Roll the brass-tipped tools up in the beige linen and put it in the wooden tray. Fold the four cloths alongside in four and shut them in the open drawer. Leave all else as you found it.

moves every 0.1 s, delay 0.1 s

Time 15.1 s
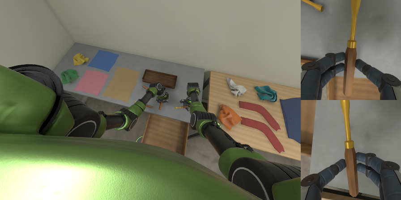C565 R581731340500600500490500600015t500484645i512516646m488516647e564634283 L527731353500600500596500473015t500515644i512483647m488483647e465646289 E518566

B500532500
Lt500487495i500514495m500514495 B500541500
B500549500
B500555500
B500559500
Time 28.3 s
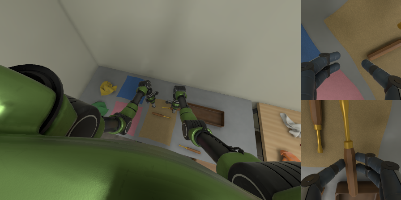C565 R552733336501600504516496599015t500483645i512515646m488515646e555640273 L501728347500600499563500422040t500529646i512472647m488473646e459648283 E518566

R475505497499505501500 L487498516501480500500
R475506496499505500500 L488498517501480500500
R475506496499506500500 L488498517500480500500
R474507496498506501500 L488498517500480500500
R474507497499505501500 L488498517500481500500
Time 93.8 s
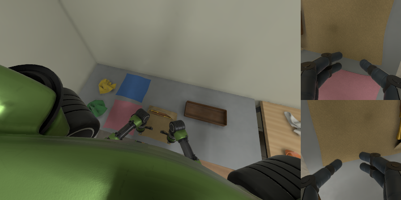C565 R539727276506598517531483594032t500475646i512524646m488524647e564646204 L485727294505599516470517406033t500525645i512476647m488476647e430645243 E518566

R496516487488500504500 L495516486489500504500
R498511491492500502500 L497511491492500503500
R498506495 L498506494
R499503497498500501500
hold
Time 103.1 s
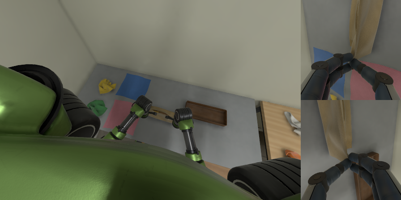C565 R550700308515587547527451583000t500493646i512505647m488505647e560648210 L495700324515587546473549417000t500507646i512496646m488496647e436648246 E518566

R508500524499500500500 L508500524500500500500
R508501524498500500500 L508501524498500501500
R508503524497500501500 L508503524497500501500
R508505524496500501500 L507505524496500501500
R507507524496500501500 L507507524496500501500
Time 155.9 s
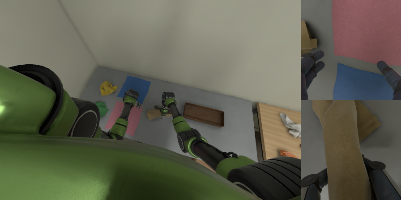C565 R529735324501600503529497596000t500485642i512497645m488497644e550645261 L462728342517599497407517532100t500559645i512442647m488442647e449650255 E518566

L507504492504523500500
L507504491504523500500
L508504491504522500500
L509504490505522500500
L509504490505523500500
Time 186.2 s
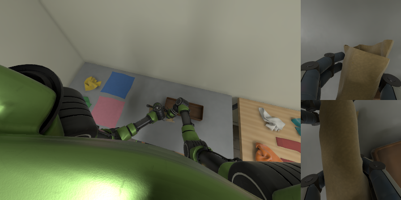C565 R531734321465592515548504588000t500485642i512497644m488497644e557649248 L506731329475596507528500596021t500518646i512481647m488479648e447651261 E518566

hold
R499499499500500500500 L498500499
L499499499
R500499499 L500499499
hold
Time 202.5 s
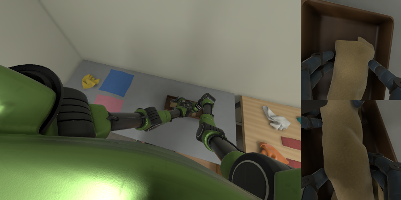C565 R583735339470590533548484586041t500471646i512531647m488527647e574641267 L558733346481594527527479594070t500545646i512458647m488458647e499634286 E518566

R499496499t500482499 L499494500t500503499
R500496499t500487498 L499495500t500498500
R500496500t500492499 L499494500
R500496499t500495499 L498495500
R500496499 L499495500
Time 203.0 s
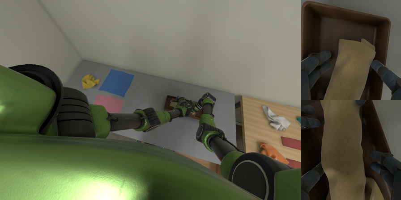C565 R583734339470590533548484586078t500449645i512545647m488545647e574641266 L558731346481594527528479594076t500548646i512455647m488455647e497636285 E518566

R500496499t500499500 L499495500t500499500
R500496499t500501500 L499494500
R500496499t500502501 L499494500
Rt500504501
Rt500505501
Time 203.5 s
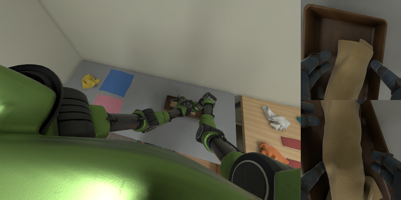C565 R583732339470590533548484586079t500449645i512545647m488545647e574642266 L558729347481594527527479594075t500547646i512455647m488455647e496637284 E518566

R499498500
Rt500504500
hold
Rt500503500
hold
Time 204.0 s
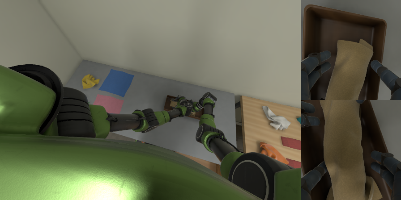C565 R583732339470590533548484586075t500453645i512545647m488545647e574642266 L558729347481594527527479594075t500547646i512455647m488455647e496637284 E518566

hold
Rt500502500
hold
R498499500
Rt500501500
hold
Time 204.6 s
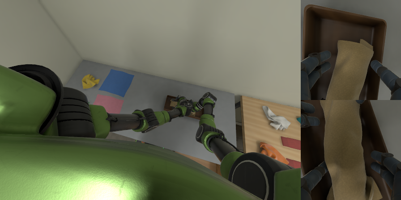C565 R583732339470590533548484586074t500454646i512545647m488545647e574642266 L558729347481594527527479594075t500547646i512455647m488455647e496637284 E518566

hold
R499497499501500499500t500497500i500504500m500504500 L499497499t500505500i500495500m500495500
R499494499t500491500i500508500m500508500 L499493498t500507500i500492500m500492500
R500488497502500498500t500490500i500507500 L500487497
R500482496503500498500t500494500 L500482496
R501477493505501497500t500499500 L500476496
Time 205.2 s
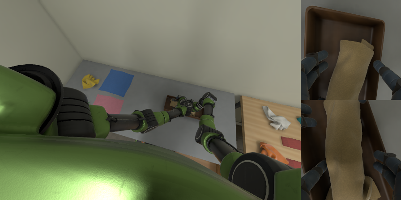C565 R583731339471589534547482586087t500447646i512551647m488551647e572643264 L558728346481594526527479594088t500553646i512448647m488448647e494638283 E518566

R501474492506501496500 L500473495
R502473488506501494500 L497477495499500497500
R503474484506501492500 L494482495498500494500
R503477479505502490500 L486489497497499490500
R502480476504502489500 L479493500496499487500
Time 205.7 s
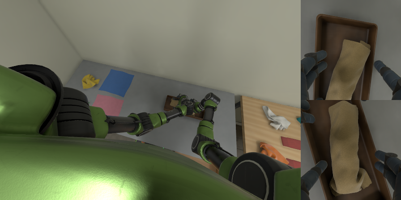C565 R585720335479588542547471584090t500446646i512553647m488553647e565648249 L558718345485596525527479594090t500554646i512447647m488447647e485643280 E518566

R502484475503502490500 L472496502496499487500
R501487476503502491500 L469497504496499488500
R501490477502502492500 L468498505497499489500
R501492478502502493500 L468498505498499490500
R501494478502502494500 L468499505498500491500
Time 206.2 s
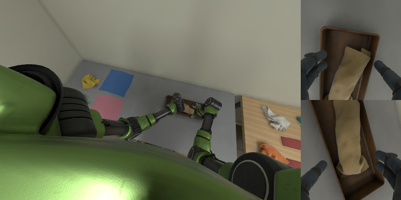C565 R587714326491588546545462581090t500446646i512553647m488553647e560650238 L549717346500598520522481596090t500554646i512447647m488447647e471648276 E518566

R501495479501502494500 L468499506498500492500
R501496479501501494500 L468499506498500493500
R501496480501501495500 L467499506498499493500
R501497480501501495500 L468499506498499493500
R500497481501501495500 L468500507498499493500
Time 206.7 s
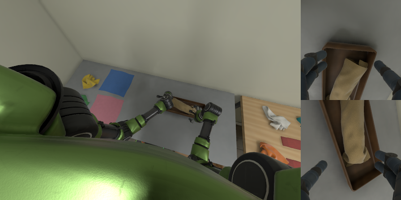C565 R588712317501588548543457579090t500446646i512553647m488553647e554651227 L534716349512598516519482596090t500554646i512447647m488447647e457650269 E518566

R500498482501501496500 L471500506499500494500
R500499484501501496500 L474500505499500495500
R501499488 L480499503
R500500492 L487499503499499498500
R500500495 L493500501
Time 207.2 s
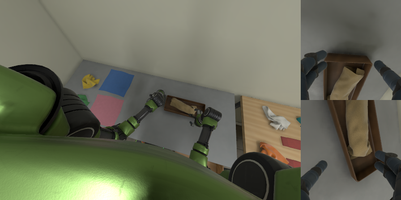C565 R588711311506587549542454578090t500446646i512553647m488553647e552650221 L525716351519597514517482597090t500554646i512447647m488447647e452651265 E518566

hold
hold
L499499499
hold
hold
B500501500
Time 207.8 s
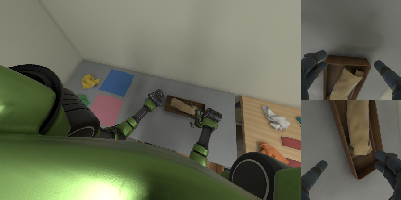C565 R588712310506587549541453578090t500446646i512553647m488553647e551650220 L523717352520597514517483597090t500554646i512447647m488447647e451651264 E518566

B500507500
B501514500
B501522500
R496498501500500499500 B502530500
B502537500
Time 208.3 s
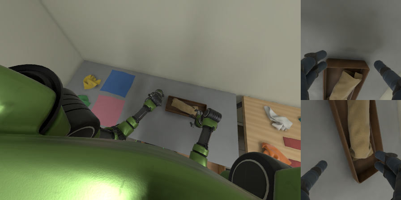C565 R587712310506587549542453578090t500446646i512553647m488553647e549650221 L522716352520597514517483597090t500554646i512447647m488447647e449651265 E518566

B502543500
B503549500
B503554500
B503558500
B503562500
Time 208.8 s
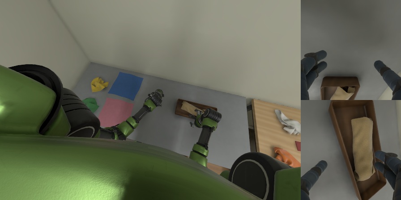C565 R588712310506587549541453578090t500446646i512553647m488553647e547650222 L522716352520597514517483597090t500554646i512447647m488447647e447651266 E518566

B504565500
B504567500
B504569500
B504570500
B504569501
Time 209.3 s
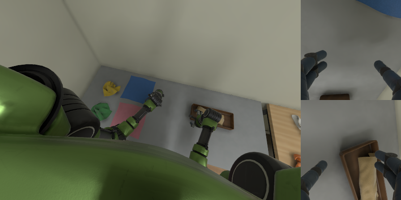C565 R588712310506587549541453578090t500446646i512553647m488553647e551650220 L523716352520597514517483597090t500554646i512447647m488447647e451651264 E518566

B503568501
B503566500
B504563500
B504560500
B503555500
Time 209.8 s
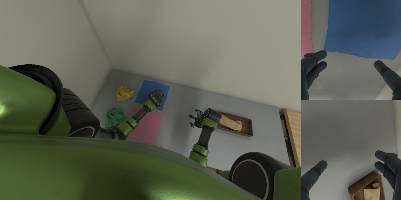C565 R589711310507587549541453578090t500446646i512553647m488553647e552650220 L523716352520597514517483597090t500554646i512447647m488447647e452651264 E518566

B502550500
B502544500
B502538500
B502532500
B502525500
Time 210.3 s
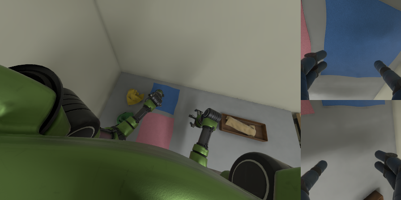C565 R589711310507587549541453578090t500446646i512553647m488553647e550650220 L523716352520597514517483597090t500554646i512447647m488447647e451651265 E518566

B501517500
B500509500
hold
hold
hold
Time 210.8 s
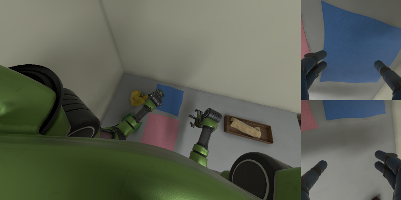C565 R589711309507587549541453578090t500446646i512553647m488553647e552650220 L524717351520597514517483597090t500554646i512447647m488447647e452651264 E518566

hold
hold
hold
hold
hold
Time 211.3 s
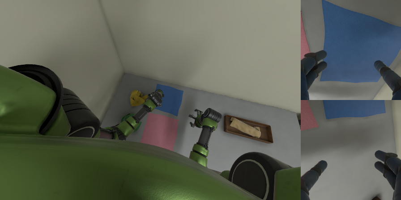C565 R588712310506587549541453578090t500446646i512553647m488553647e551650220 L523717352520597514517483597090t500554646i512447647m488447647e451651264 E518566

hold
R499500498t500503500i500497500m500497500 L499499498499498500500t500497500i500502500m500503500
R497500498t500511500i500488500m500489500 L498500497498496499500t500489500i500511500m500511500
R494500496t500512500i500488500m500488500 L495500495497492499500t500489500m500511500
R492500494499499499500t500511500i500488500m500488500 L493501493495488498500t500489500i500511500m500511500
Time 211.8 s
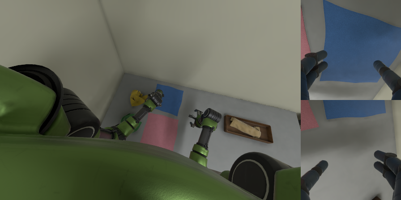C565 R588712309506587549541453578077t500452646i512546647m488547647e550650220 L522716351520597513514484598078t500547646i512453647m488453647e451651264 E518566

R489501492t500512500i500488500m500488500 L491501491494484498500t500488500i500511500m500512500
R488501491499499499500t500512500i500489500m500488500 L490501489492481498500t500488500i500512500m500512500
R487502491499499499500t500509498i500494499m500494499 L489501488491479498500t500496499i500503499m500503499
R487502491498499499500t500502500i500498500m500497500 L489501488491479498500t500485497i500512498m500512498
R487502491t500507498i500494499m500494499 L488502488491479498500t500497500i500502500m500502500
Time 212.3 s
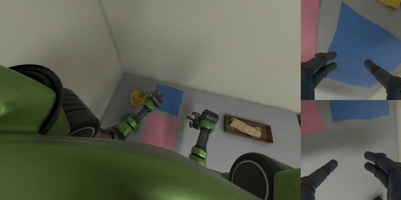C565 R583712306507588547540454579046t500468645i512532646m488532646e550649216 L519717347521598508489494599050t500533645i512466647m488466646e451651264 E518566

R487502491t500517495i500486497m500486497 L488502488491479498500t500487497i500511498m500511498
R487502491499499500500t500504500i500497500m500497500 L488502488491479497500t500505501i500499501m500499501
R487501491499499499500t500494502i500503501m500503501 L489501487491479497500t500505501
R488501491498499499500t500490503m500507502 L489501487491479498500
R488502490 L490501487491479498500
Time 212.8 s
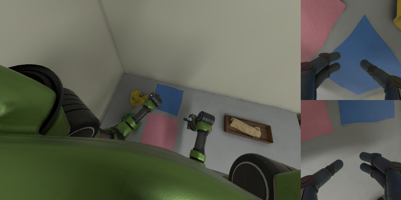C565 R579713303507589546539455581034t500475644i512526646m488526646e549649212 L515718343523597502462507592040t500528645i512471646m488472646e450651263 E518566

R488502491498499500500 L490502487491479498500
R488502491499499499500 L490502486491479498500
R488502491499499499500 L490502486491479498500
R488502491499499499500 L490501486491479497500
R488502491 L491501486491479497500
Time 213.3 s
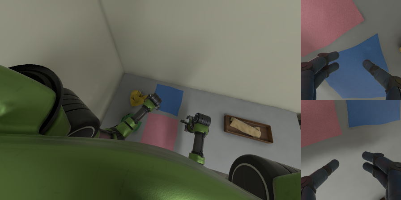C565 R574714300508590544537456582043t500469645i512529646m488530647e549648208 L511719338526597497437519575044t500531645i512470647m488471647e450651263 E518566

R489502491498499500500 L491501486491479497500
R489502491498499499500 L492501485491479498500
R489503491 L492501485490479498500
R489503491499499499500 L492501485490479498500
R489502491499499500500 L492501485491479497500
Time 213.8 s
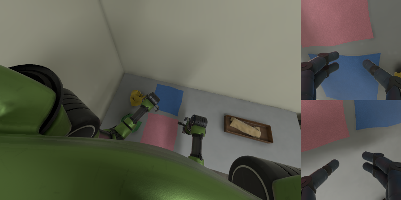C565 R569715297508590542535458584043t500469645i512529646m488530647e550647205 L507720332531595494418530549044t500531645i512470647m488471647e449651262 E518566

R490502491499499500500 L492502485492479498500
R490502491498499499500 L493502484493479498500
R490502491498499499500 L494502483495478499500
R490502492498498500500 L494501483497477500500
R490503492498499500500 L494501483498477501500
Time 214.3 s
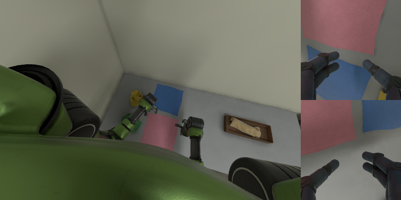C565 R565717293509591540534460585043t500469645i512529646m488530647e552646201 L504720325537593495408537515044t500531645i512470647m488471647e446650258 E518566

R490503492498499500500 L494501483498477502500
R490503492498499500500 L495501483499478502500
R491502492498498500500 L495501483499478502500
R491502492497498500500 L494501483499477501500
R491502492 L494501483499477501500
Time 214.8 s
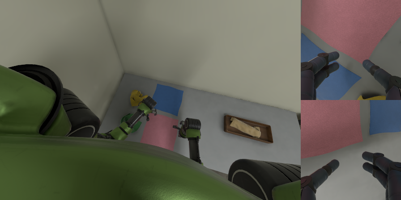C565 R561718290508593537532462587043t500469645i512529646m488530647e554645199 L502721318534594505408535483044t500531645i512470647m488471647e442650254 E518566

R491503492497499500500 L494501482499477501500
R491503491 L495501482499477501500
R491503492498499500500 L495501482499477501500
R491503492498499500500 L494501482498477501500
R491503492497498500500 L494501482498477502500
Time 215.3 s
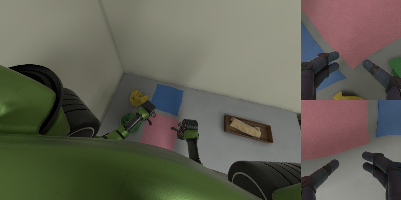C565 R557719286508594534531465589043t500469645i512529646m488530647e556645198 L500722312529594515418533453044t500531645i512470647m488471647e438649251 E518566

R492503492 L494501482498477502500
R492503492498499499500 L495501483499478502500
R492503493498499499500 L495501483499478501500
R492503493497499500500 L495501482499477501500
R492503493497498500500 L495501482499477501500
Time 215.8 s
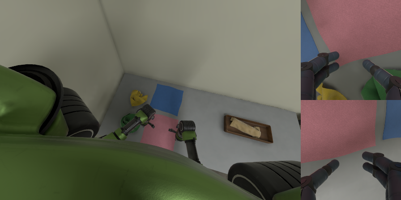C565 R554721284508595531529468590043t500469645i512529646m488530647e558645198 L497722305522595521435530430044t500531645i512470647m488471647e434648249 E518566

R493503493 L495501482499477501500
R493503493498499500500 L495501482499477501500
R493503493498499500500 L496501483499479501500
R494503494498499500500 L496501485499482501500
R496502495 L496500488499486501500
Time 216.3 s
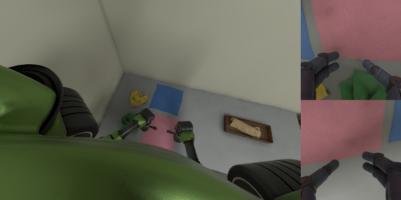C565 R551722281508596528527471592043t500469645i512529646m488530647e560645198 L495722298512596526461529412044t500531645i512470647m488471647e429646247 E518566

R497501497 L498500493499490500500
L499500496
hold
hold
hold
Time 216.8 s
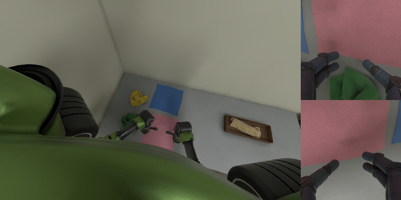C565 R550723280507596527527472592043t500469645i512529646m488530647e561645198 L494723295508596526474527407044t500531645i512470647m488471647e427646247 E518566

hold
hold
R500501500 L500500500
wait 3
R500502500498500500500 L500503500499500501500
R501505500497500501500 L500505500497500501500
R501510500494499502500 L500511500494500502500
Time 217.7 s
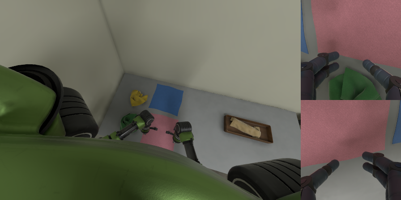C565 R550723280507596526527472592043t500469645i512529646m488530647e561645198 L494723295508596526474527407044t500531645i512470647m488471647e427646247 E518566

R501516501491499503500 L500516501491499503500
R501521501488499503500 L500521501489499504500
R501524502486500503500 L501524501487499504500
R501524502486500503500 L500524501487500504500
R501522501487500503500 L500522501488500503500
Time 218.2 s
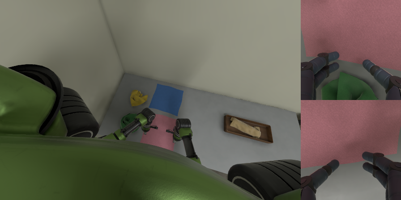C565 R550730280504599514526486595043t500469645i512529646m488530647e558648207 L494730295503599514473514405044t500531645i512470647m488471647e435648250 E518566

R500517500490499503500 L500517500490500502500
R500511500493499502500 L500512500493500502500
R500506499
hold
hold
